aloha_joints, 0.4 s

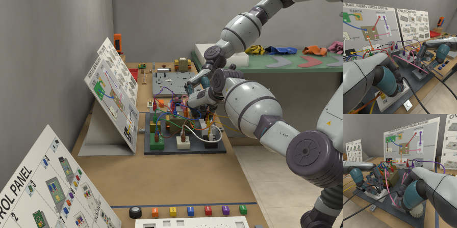R joints 43 86 -74 105 153 -23 -39, 463 -392 70, -15 66 -74, 98 18 -4, 0, tips 21 44 153, 24 71 154, 9 54 80. L joints 40 15 -67 108 24 -61 67, 465 -273 64, -24 -50 -83, -94 34 7, 0, tips 21 -44 152, 25 -70 154, 9 -56 79. Torso joints 560. Base. Camera 658 1147 582, -4 -94 -34, -100 5 0
[0.707, 0.263, -1.168, 1.886, 0.424, -1.068, 1.178, 0.00, 0.021, -0.044, 0.152, 0.025, -0.070, 0.154, 0.009, -0.056, 0.079, 0.745, 1.498, -1.294, 1.838, 2.668, -0.400, -0.677, 0.00, 0.021, 0.044, 0.153, 0.024, 0.071, 0.154, 0.009, 0.054, 0.080, 0.560, 0.000, 0.000, 0.000]

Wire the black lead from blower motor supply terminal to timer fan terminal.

[0.707, 0.261, -1.169, 1.882, 0.425, -1.067, 1.177, 0.00, 0.023, -0.059, 0.148, 0.026, -0.055, 0.149, 0.009, -0.056, 0.079, 0.730, 1.486, -1.291, 1.825, 2.697, -0.397, -0.713, 0.00, 0.023, 0.060, 0.147, 0.027, 0.057, 0.149, 0.009, 0.055, 0.079, 0.560, 0.000, 0.000, 0.000]
